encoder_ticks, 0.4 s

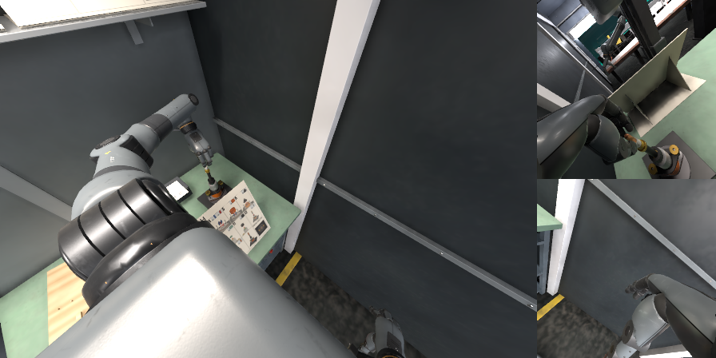R joints -48 17 -27 123 -22 -39 30, 288 -199 943, 0 1 -100, 100 0 0, 96, tips 17 -13 122, 29 106 123, 6 107 125, -18 107 121. L joints 6 71 -2 57 105 -105 -122, 344 618 1085, -1 -4 -100, 9 100 -4, 16, tips 17 -31 124, 25 -63 125, 6 -63 125, -13 -41 66. Torso joints 906. Base. Head 40 52. Camera 109 48 1654, 48 40 -78, 64 -77 0
1504,2238,1737,3446,1802,1607,2384,96,17,-13,122,29,106,123,6,107,125,-18,107,121,2114,2858,2025,2693,3243,852,660,16,17,-31,124,25,-63,125,6,-63,125,-13,-41,66,906,0,0,2048,2503,2635

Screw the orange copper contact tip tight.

1506,2238,1737,3444,1803,1607,2384,96,17,-13,122,29,106,124,6,107,125,-18,107,121,1819,2865,2235,2884,3359,1145,1025,16,17,-30,124,25,-63,125,6,-63,125,-13,-41,66,906,0,0,2048,2503,2635
